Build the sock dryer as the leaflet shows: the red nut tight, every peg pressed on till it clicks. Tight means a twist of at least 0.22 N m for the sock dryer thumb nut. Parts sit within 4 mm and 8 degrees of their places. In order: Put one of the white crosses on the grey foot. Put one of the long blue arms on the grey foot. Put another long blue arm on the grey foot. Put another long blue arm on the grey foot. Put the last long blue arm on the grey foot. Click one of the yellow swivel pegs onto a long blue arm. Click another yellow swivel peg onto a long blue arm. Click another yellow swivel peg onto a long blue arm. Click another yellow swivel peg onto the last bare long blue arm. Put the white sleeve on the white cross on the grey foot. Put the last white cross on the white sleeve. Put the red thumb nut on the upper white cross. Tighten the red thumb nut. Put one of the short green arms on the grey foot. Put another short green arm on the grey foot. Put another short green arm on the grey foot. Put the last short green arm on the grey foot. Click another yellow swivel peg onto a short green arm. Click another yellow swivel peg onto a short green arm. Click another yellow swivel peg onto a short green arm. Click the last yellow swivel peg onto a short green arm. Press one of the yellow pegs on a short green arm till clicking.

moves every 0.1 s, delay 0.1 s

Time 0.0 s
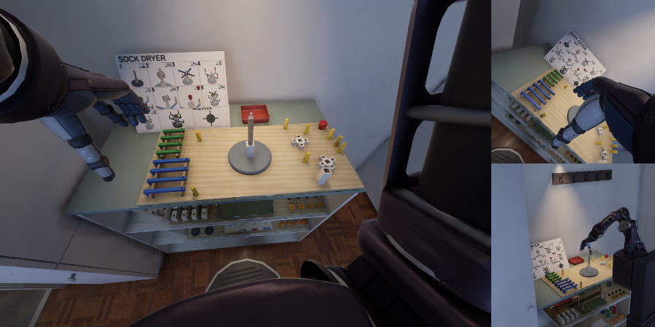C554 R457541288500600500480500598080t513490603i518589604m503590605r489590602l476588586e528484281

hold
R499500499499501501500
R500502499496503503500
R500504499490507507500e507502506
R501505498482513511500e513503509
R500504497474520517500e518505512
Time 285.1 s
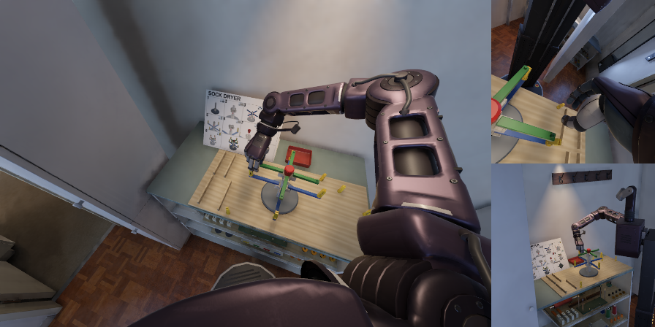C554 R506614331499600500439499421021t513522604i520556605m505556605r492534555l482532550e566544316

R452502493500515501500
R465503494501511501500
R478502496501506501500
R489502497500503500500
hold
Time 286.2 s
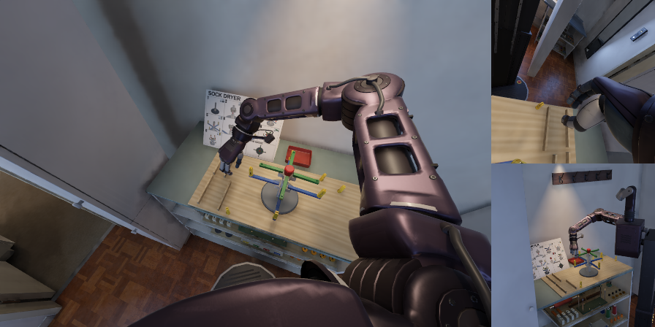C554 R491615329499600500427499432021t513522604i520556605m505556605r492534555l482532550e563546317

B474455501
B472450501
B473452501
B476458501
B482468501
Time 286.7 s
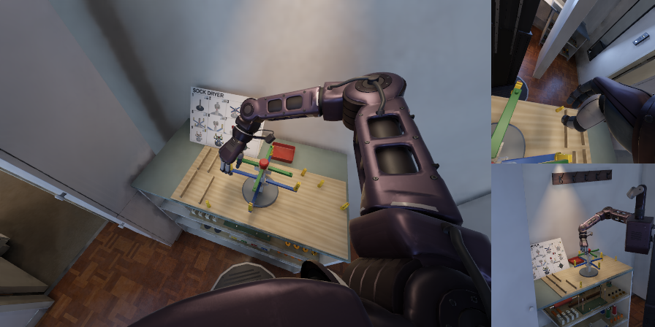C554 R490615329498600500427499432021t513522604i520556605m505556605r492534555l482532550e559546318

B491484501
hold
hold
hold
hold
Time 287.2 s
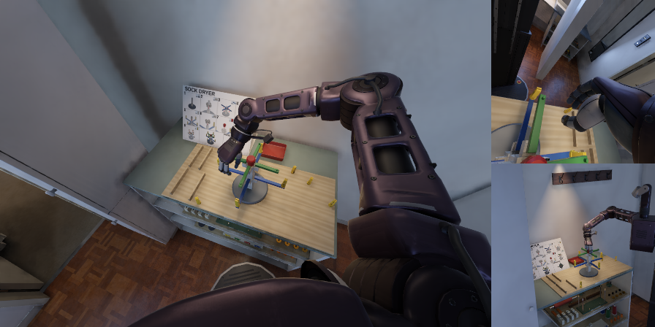C554 R490615329499600500427499432021t513522604i520556605m505556605r492534555l482532550e559546318

hold
hold
hold
hold
hold
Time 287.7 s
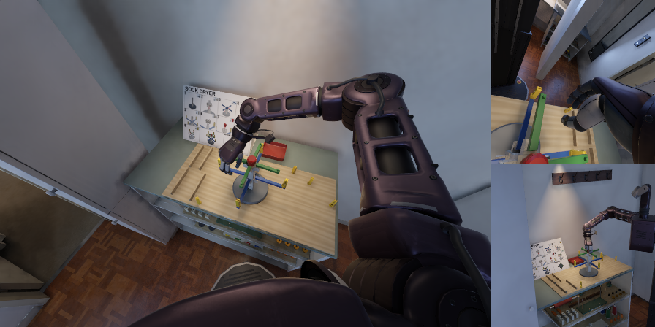C554 R490615329499600500427499432021t513522604i520556605m505556605r492534555l482532550e559546318

R499499499
R499500498
R495503498500502500500
R488508497500503500500
R478515496500506500500
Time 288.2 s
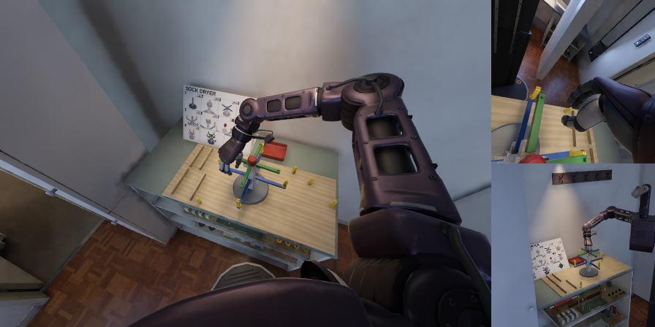C554 R489616329498600500426499433021t513522604i520556605m505556605r492534555l482532550e558547319

R469522495500509499500
R461530493500511499500
R456536492501512500500
R455540492501513500500
R456543493501513500500
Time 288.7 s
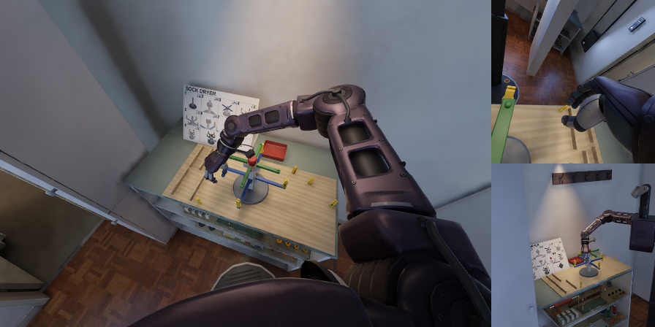C554 R472630327500600500416499446021t513522604i520556605m505556605r492534555l482532550e543556321

R457544493501513500500e463535495
R460543493501512500500e464537492
R466538494501510500500e468532490
R473532495501508500500e474525489
R482522497501506500500e483517491
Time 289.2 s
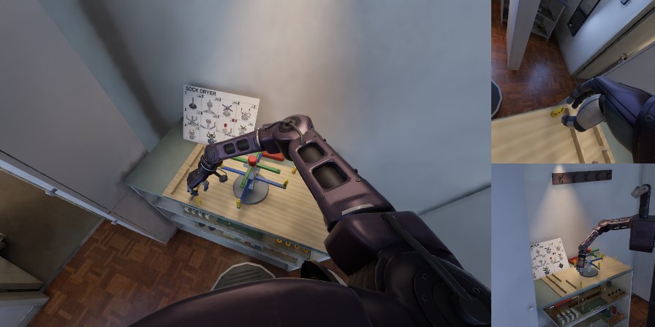C554 R453652324500600499407500465021t513522604i520556605m505556605r492534555l482532550e526572317

R490513497e489510495
Re495504498
R498501499
hold
hold
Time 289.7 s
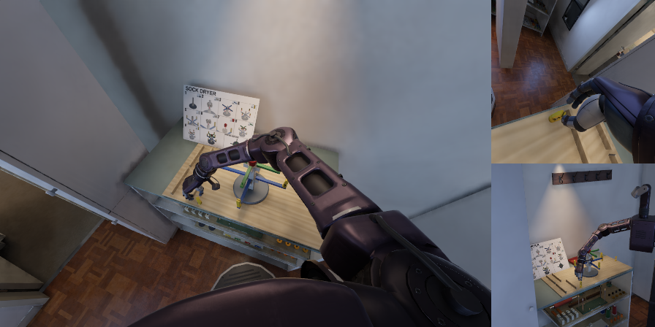C554 R450655323500600500406500467021t513522604i520556605m505556605r492534555l482532550e523575315

hold
Rt500499501i500502501m500499499
Rt500490502i499512502m499490492
Rt500479501i496523501m499484479
Rt500472499i496527499m500485468
Rt500476497i494521496m501492469
Ri496511497m501497480
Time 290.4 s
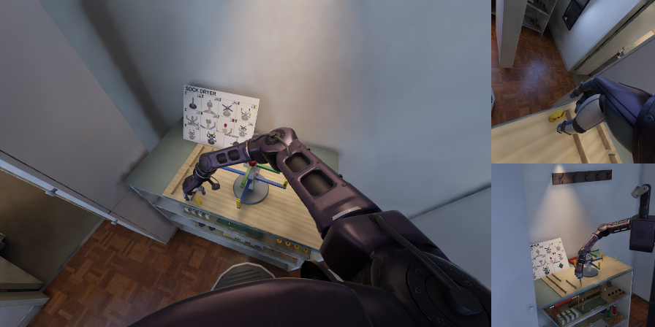C554 R450655323500600500406500467049t513499605i516582606m505538577r492534555l482532550e523575315

hold
Rm500499496
Rt500503501i499498501
Rt500517502i500488502
R500501499t500516501i500488501
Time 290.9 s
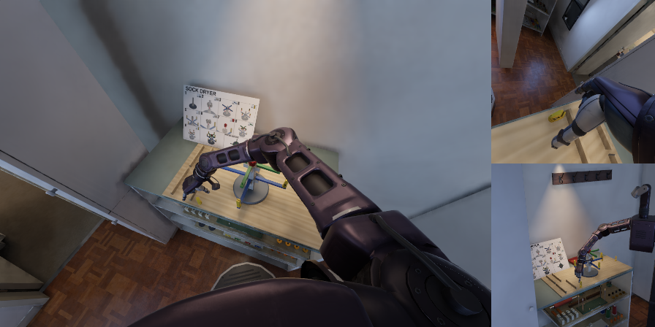C554 R450655324500600500406500467053t513494604i513585605m505536562r492534555l482532550e523575315

R500502499t500512500i500489500
R499503499500501501500t500508499
R499505498t500513500i500491499
R499508498t500515500i500488500
R499511499t500511500i500488500
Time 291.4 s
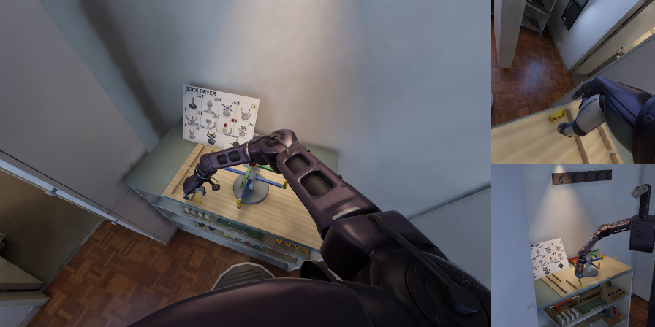C554 R450657323500600500405500468027t513513605i513570605m505536562r492534555l482532550e523577314

R499515499t500498500i500494500
R500517499t500503499i500495499m500500499
R500516499t500502500i500495500m500501500
R499511499t500504499m500501500
R499507499t500499500i500501500m500500501
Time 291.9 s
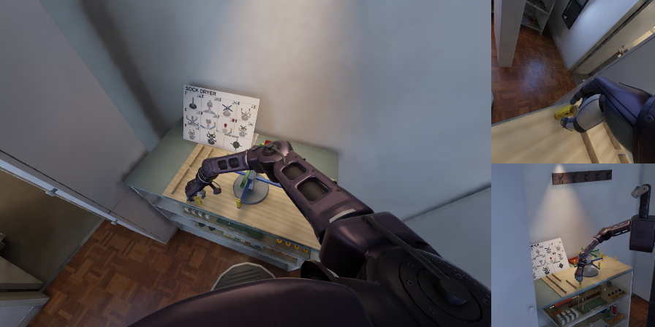C554 R450664324499600500405499468014t513521604i513558605m505537562r492534555l482532550e521584311

R499503499t500502500i500498500
Rt500499500i500499500
Rt500501500i500498500
hold
Rt500504500i500496500
hold
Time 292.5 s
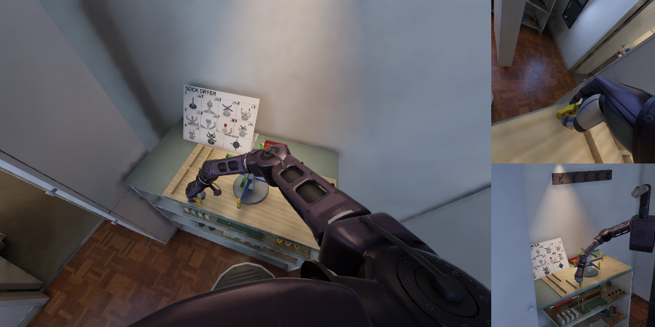C554 R450666323499600500405499468011t513522604i513556605m505537563r492534555l482532550e521585311

Rt500504500i500496500
Rt500503500i500495500
Rt500503500i500495500
Rt499503500i500495500
Rt500503500i501495500
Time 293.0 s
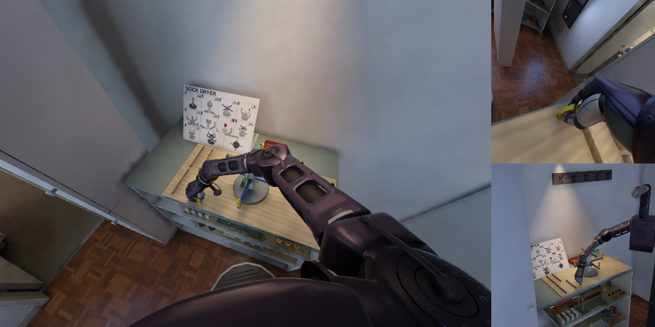C554 R450666324499600500405499468003t513527604i513550606m505537563r492534555l482532550e521585311

Rt500501500i500497499
R500500499t501506498i501493497m500500498r500500499l500501499
Rt501511496i502489495m500500497r500500497l501500498
Rl501500498
Rt501512496m500500497l501500498
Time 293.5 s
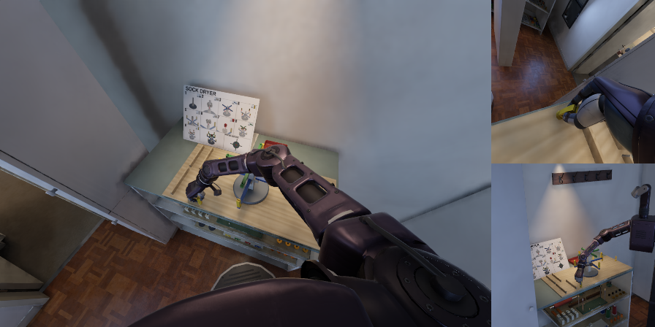C554 R450666324499600500405499468002t513528604i514547605m505537560r492534553l483533548e521585311

Rr500500498l500500498
R501497499500500498500m500500497r500500498l500500498
R503493498501502496500r500500498l500500498
R508485497502504493500
R514478497504506490500t502511497i502489496m500500497r500500498l500501498
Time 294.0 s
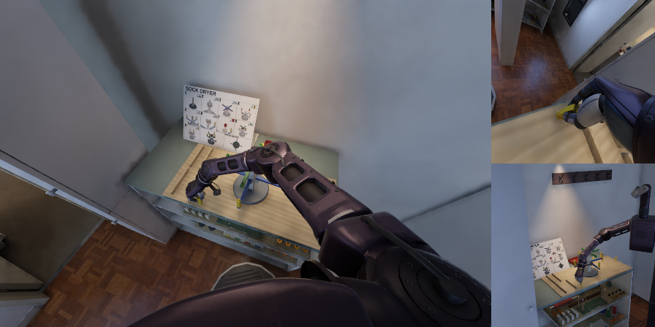C554 R451663323504600501405504470001t513528604i514548605m505537557r492533550l482533545e521580313

R520468497504509487500e505446517
R526461496504512485500e505444515
R531455495503514486500i501489496m500501498r500501499l500501499e515446512
R534452495502515489500e527451509
R535449495501515494500
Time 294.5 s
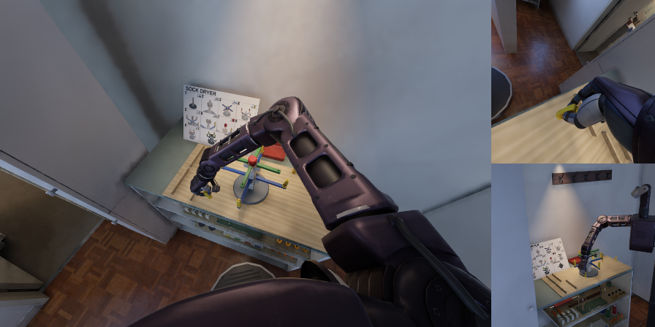C554 R467642322527596504404527493002t513528604i513548605m505538553r492534548l482535543e528554320

R536449496500515499500e554471503
R537450496500515504500r499501499e563479499
R538450496501516507500
R538454496502515510500
R538463494503515512500
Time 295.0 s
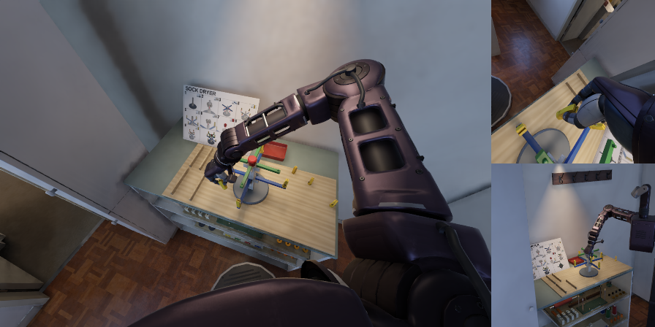C554 R485618320517599500403516519002t513528604i513548605m505538553r491535547l482535543e556539318

R535471495503514512500
R530479496503512511500
R522489497503509508500
R514496497502507506500
R507500498501504503500
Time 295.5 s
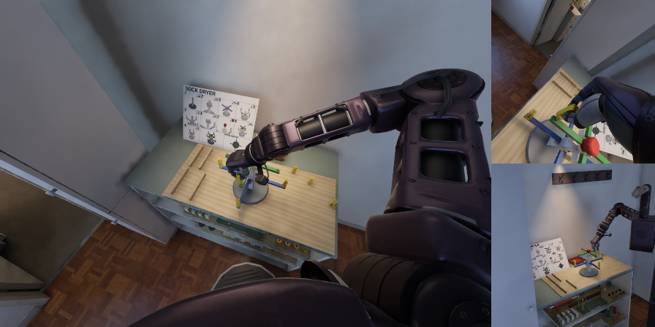C554 R497611319502600503406501535002t513528604i513548605m505538553r491535547l482535543e580542309

hold
hold
hold
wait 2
R499501500
hold
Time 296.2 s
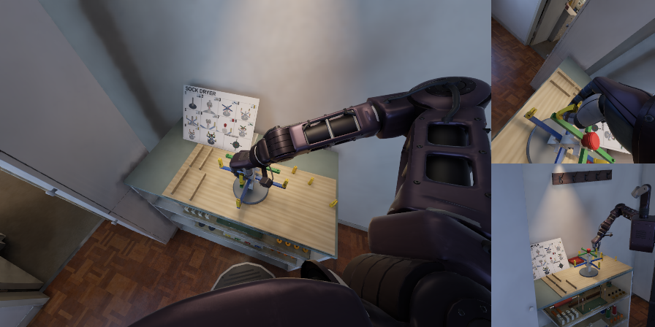C554 R498611319501600503407500536002t513528604i513548605m505538553r491535547l482535543e581542308

hold
hold
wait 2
R499500498
R499501498
R499502499
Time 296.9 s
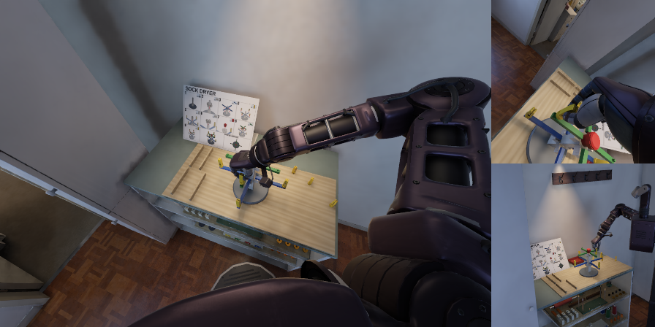C554 R498611319501600503407500536002t513528604i513548605m505538553r491535547l482535543e581543308

R499504499
R499505499
R498506499
R498506499
R499506498
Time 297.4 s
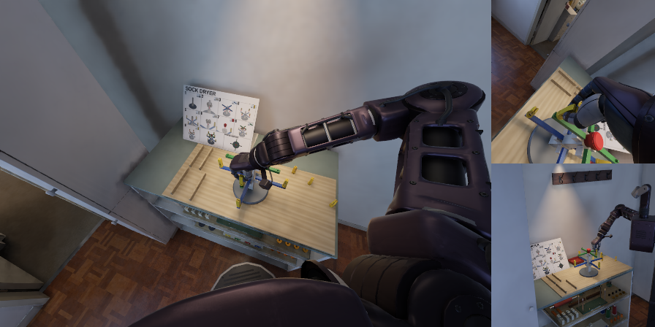C554 R497614319501600503407500536002t513528604i513548605m505538553r491535547l482535543e581545309

R499506498
R499507498
R498508498
R499508499
R499509499
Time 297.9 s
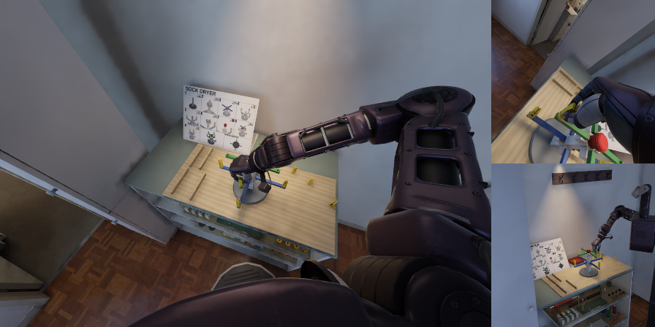C554 R497616318501600503407499536002t513528604i513548605m505538553r491535547l482535543e580547310

R499509499
R499500500
hold
R499499500
hold
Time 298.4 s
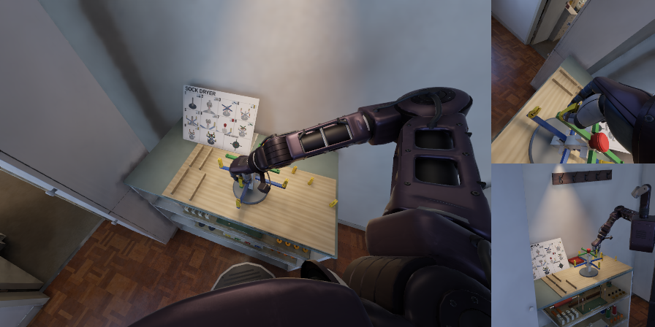C554 R497616318501600503407500536002t513528604i513548605m505538553r491535547l482535543e580547309

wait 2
R500500499
Ri502490497r500501499
R500499499
R499498499
hold
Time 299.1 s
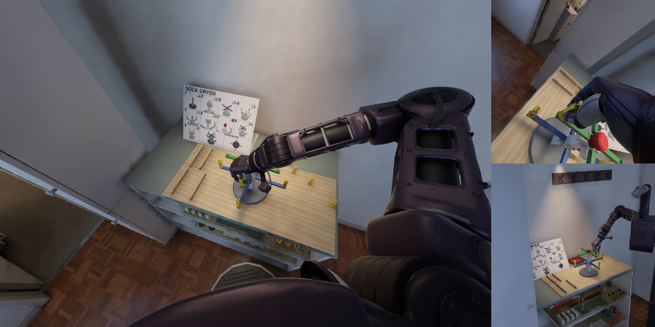C554 R497616318501600503407500536002t513528604i514548606m505538553r491536547l482535543e581547309

R499499499
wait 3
Rt502509497i501492497
Rt501503499i500497499
Rt500499500i500501500
Rt500497500i500503500
Rt500495500i500505500
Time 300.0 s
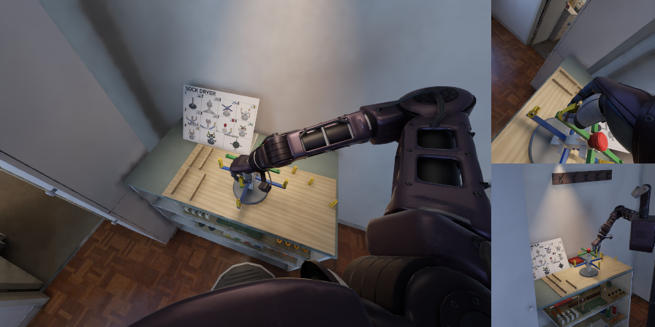C554 R497616318501600503407500536004t513527604i514549606m505538553r491536547l482535543e581547309

Rt500493500i499509500m500498503r500499503l500500502
Rt500497500i499506500m500499503l500499503
Rm500499507r500498506l500498505
Rl500499503
Rm500500505r500500503l500500503
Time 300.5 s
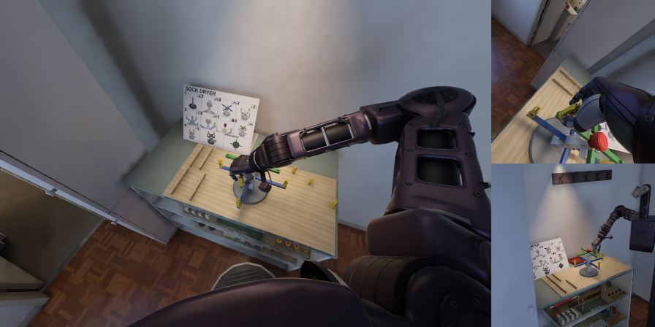C554 R497616318501600503407500536012t513522604i513557606m505536559r492534552l482533547e581547309

R499498499m500500502r500500502
R499493499m500500502r500500502
R499487499l501500501
R502478500500500499500r500500501
R507471502499501497500
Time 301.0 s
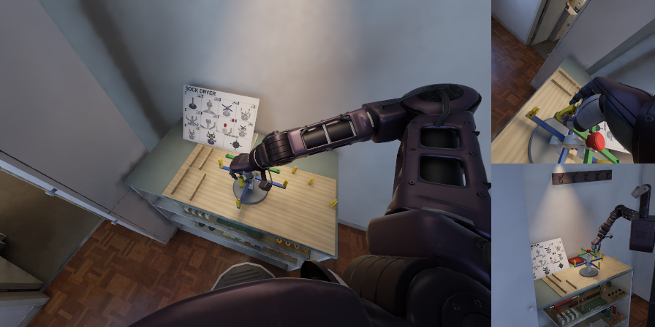C554 R498611318501600503407500536012t513522604i513557606m505536562r492534555l482533549e582543308

R517473506498501493500
R528481511496502490500
R540494516494502487500
R547505519493503486500e518501486
R552513520494503487500
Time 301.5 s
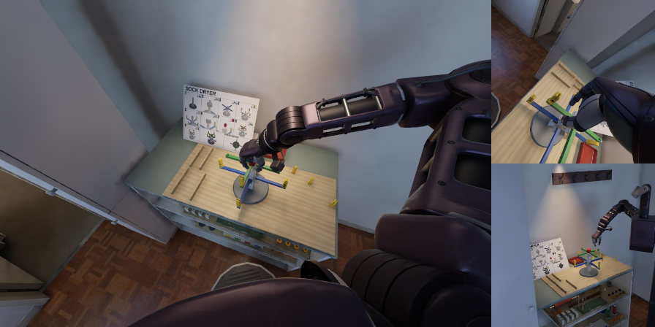C554 R514604325518598496409518538012t513522604i513557606m505536562r492534555l482533549e588535302

R553516520495502489500
R553519519497502493500e524520481
R550522518498502496500
R549529517500503500500
R546534516501502502500
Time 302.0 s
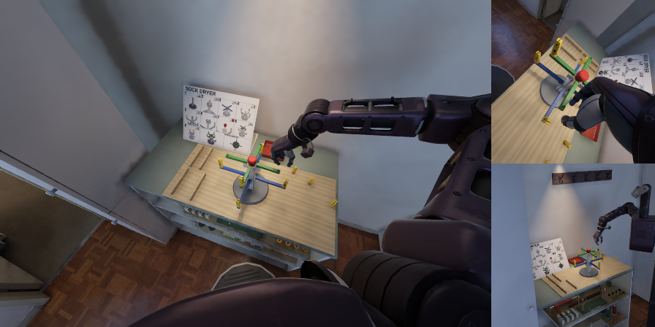C554 R537613333527596489413529540012t513522604i513557606m505536562r492534555l482533549e598544293

R544539515502502504500
R541540515503502506500
R541542514504502508500
R542543514505502509500
R542543514505502509500
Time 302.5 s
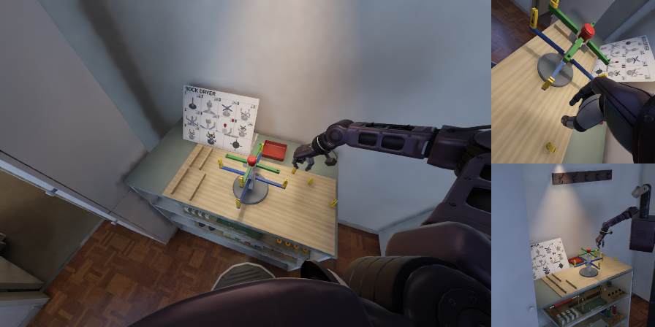C554 R559633341516598492412518544012t513522604i513557606m505536562r492534555l482533549e603555287

R540541514506501509500
R535538512506501509500
R528533510505501508500
R518524506504501505500
R509516503
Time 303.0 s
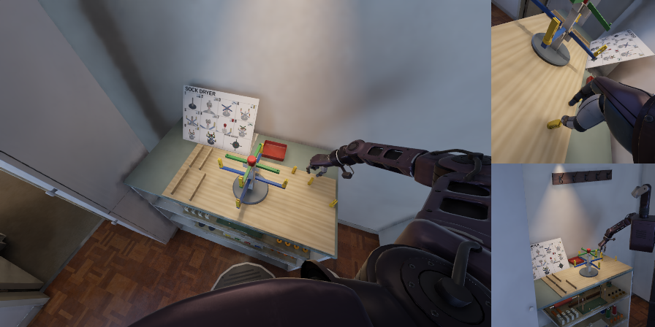C554 R577653348500600499412501548012t513522604i513557606m505536562r492534555l482533549e600568288

R503508500502500501500
hold
R499499499
hold
hold
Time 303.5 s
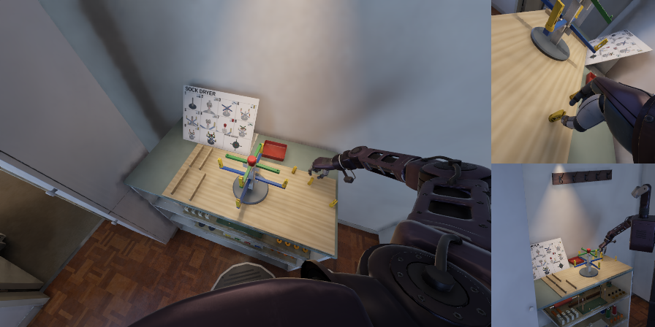C554 R578655349499600501412499548012t513522604i513557606m505536562r492534555l482533549e600570288

hold
hold
hold
R499498500
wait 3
R498503499499500499500
R498508500
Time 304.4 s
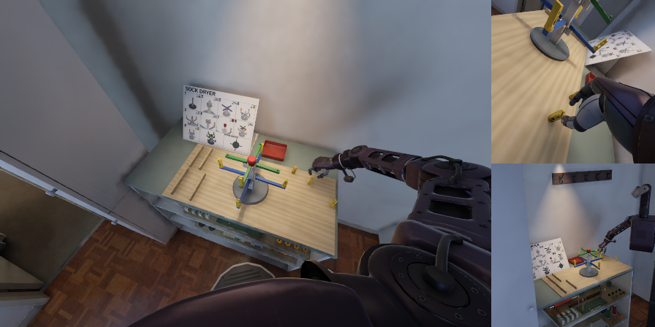C554 R578655349499600501412499548012t513522604i513557606m505536562r492534555l482533549e600570288

R498515500e493515502
R498519500e492521501
R498520499e491522501
R498517499500500500500e491518501
R498511499e493513501
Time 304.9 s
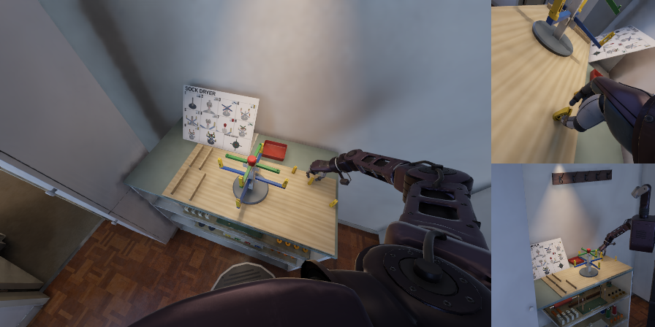C554 R578664349500600500412500547012t513522604i513557606m505536562r492534555l482533549e596579289

R499506499e496509500
hold
hold
hold
Rt500504500i500494500
hold
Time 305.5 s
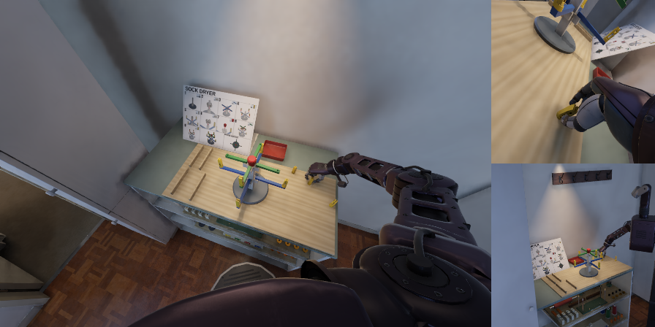C554 R578666349500600500412500547012t513522604i513557606m505536562r492534555l482533549e595581289

Rt499504500i500494499
Rt499503500i500494500
Rt499503500i500495500
Rt500504500i501495500
Rt501502500i501497499
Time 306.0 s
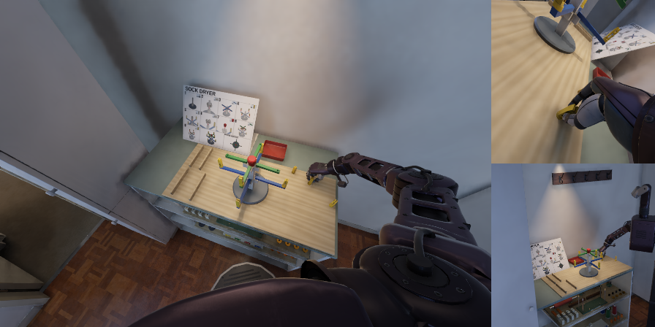C554 R578665349500600500412500548003t512527604i513549606m505536562r492534555l482533549e595581289

Rt501506498i501493497m500500499r500500499
R499500499t501511496i501489495m500500497r500500497l500500498
Rt501512496i502488496
Rt501512496m500500497
Rm500500497r500500498l501500498
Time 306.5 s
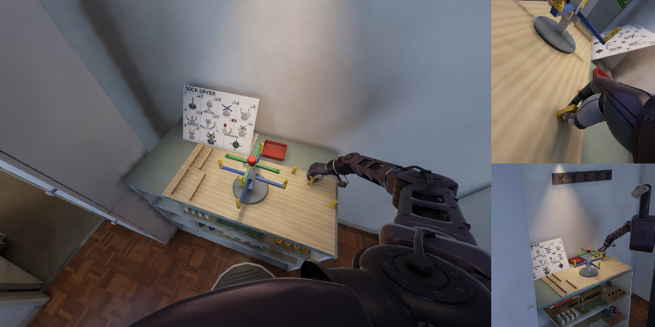C554 R578666349500600500412500548001t513528604i514547605m506536559r492534553l482533548e595581289

Rr500500498
Rm500500497r500500498l500500498
hold
R499499500i501488495m500500497r500500498l500500498
R497497500
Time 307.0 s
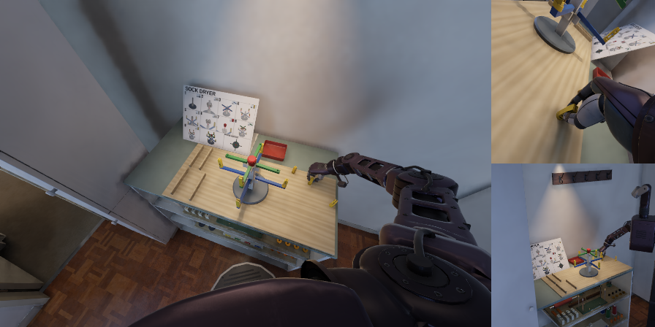C554 R578665349500600500412500548001t512528604i513547605m506536554r492533550l482533545e595581289

R493493501
R487486502500499500500i502489496m500501499r500501499l500501499
R481479504
R473470506500498500500
R468464508499498500500
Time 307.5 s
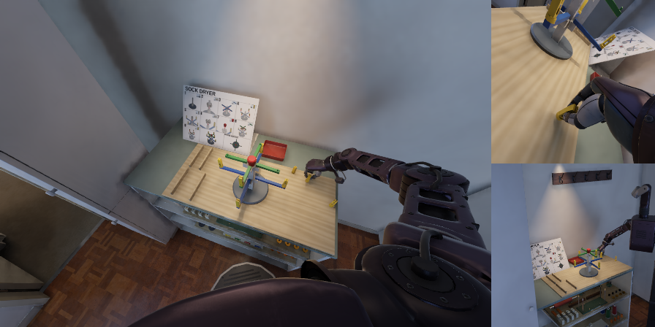C554 R571658351500600500411500546002t512528604i514547605m506537553r492534548l482534544e597575289

R462459510499498501500t502511497r500501499l500501499
R460457511500498501500
R457456511500497501500e496479513
R455457511500497501500
R455458511499497501500
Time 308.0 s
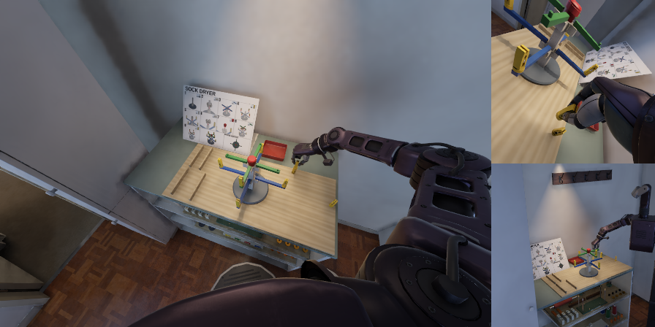C554 R549635357499600499409499542002t513528604i514547605m506537553r492535547l482535543e596565294

R454458511499497501500
R454459511499497501500
R454461512500497501500
R456466511e480485519
R458470511500498501500e477486520
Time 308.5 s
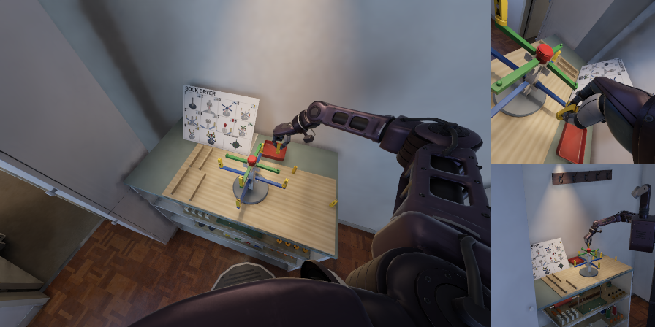C554 R529618362498600498408499538002t513528604i514547605m506537553r492535547l482535543e588558303

R464477508500498500500
R471483506500498500500
R480491504
R487495502500499501500
R494498501
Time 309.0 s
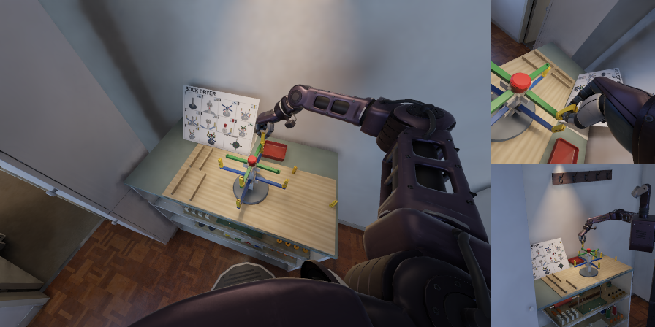C554 R517611366498600498407499536002t513528604i514547605m506537553r492535547l482535543e580555309

hold
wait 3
R499499498
R499500497
hold
hold
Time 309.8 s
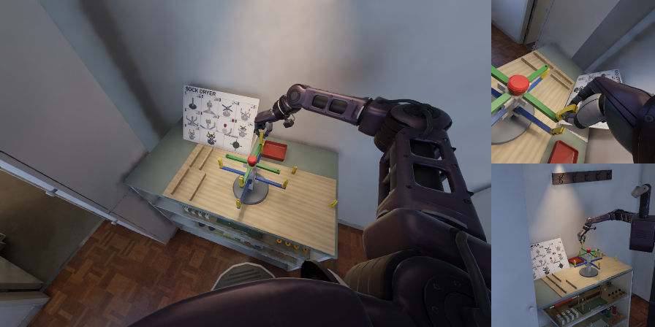C554 R516611366497600498407498536002t513528604i514547605m506537553r492535547l482535543e580555310

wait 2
R499500499500501500500
R499501500
R499503500500501501500
R499504500500501501500
R499505499
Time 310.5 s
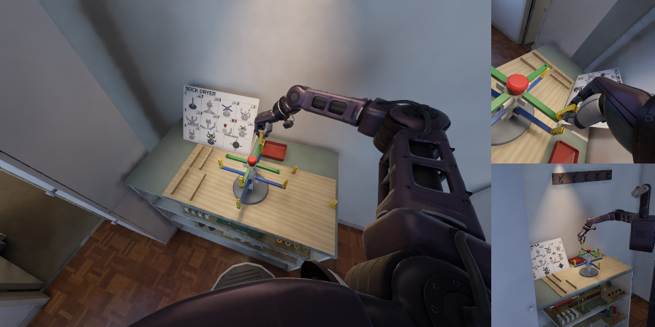C554 R516612366496600498407497537002t513528604i514547605m506537553r492535547l482535543e580556310

R499505499
R499505499
R499505499
R499506499
R500507500
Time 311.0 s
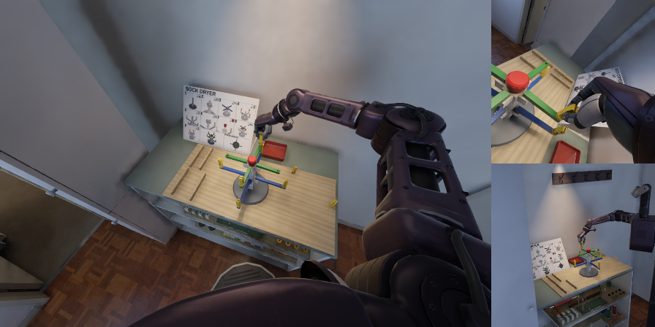C554 R516615367496600498407497537002t513528604i514547605m506537553r492535547l482535543e579557310

R500508500
R500508500
R500509500
R499500500500500500500
R499497499
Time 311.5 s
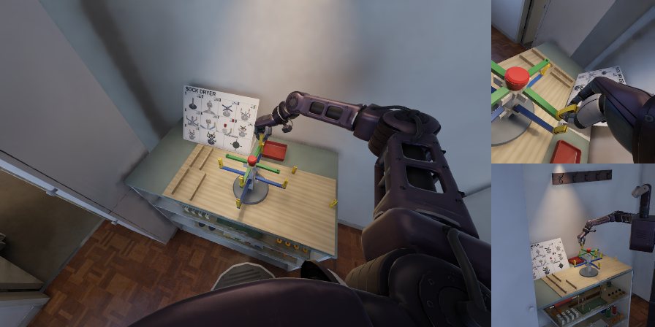C554 R516616367496600498407497537002t513528604i514547605m506537553r492535547l482535543e579559310

hold
hold
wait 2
R500501499
R500500499
R500499499
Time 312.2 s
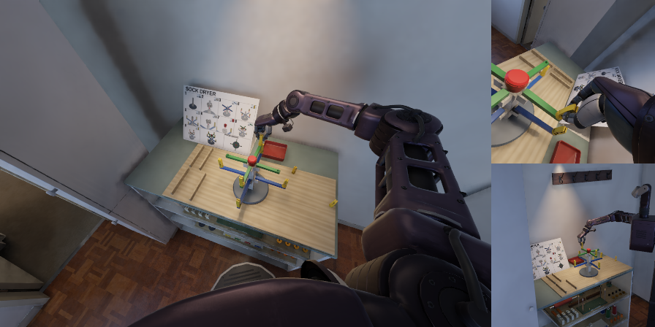C554 R516615367495600498407496537002t513528604i514547605m506537553r492535547l482535543e579558310

R499499499
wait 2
Rt500506498i501494498
R499499499t500501500i500499500
Rt500498500i500502500
Rt500496500i499504500
Rt500493500i499509500m500500502r500500501l500500501
Ri499509500m500499504l501497503
